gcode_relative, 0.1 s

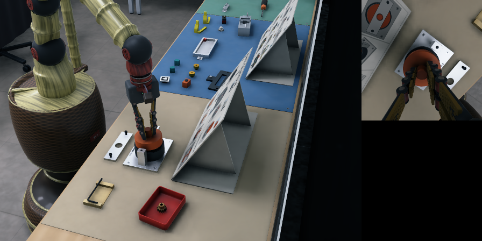R 625 -186 98, 5 -1 -100, -64 -77 -2, 22. Base. Camera 1268 -1045 933, -41 68 -60, 86 51 -2

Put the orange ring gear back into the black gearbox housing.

G91 G1 X0.5 Y-0.1 Z-2.0 A0.0 B0.0 C0.0 S15.7
